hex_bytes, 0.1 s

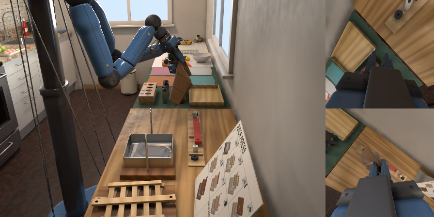R 80 344 1388, 57 81 13, 59 -29 -75, 12. L 106 537 1650, 34 94 -1, -83 30 -47, 23. Base. Camera 709, -1 40 92, 100 3 0

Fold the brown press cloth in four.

800800800800800800EF1800800800800800800C0C800800800
